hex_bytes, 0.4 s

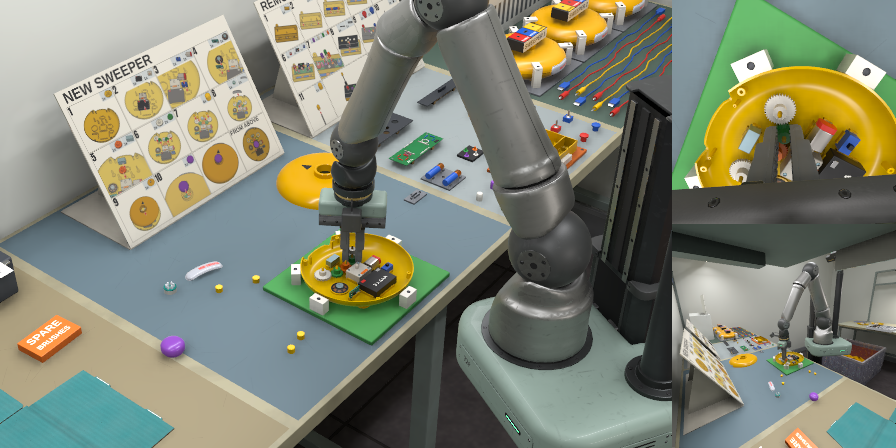R 32 1076 1434, 0 100 0, 100 0 -8, 11. Base. Camera 1112, 0 58 82, 100 0 0

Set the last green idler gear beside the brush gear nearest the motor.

8008008008008007E5CFA800800800
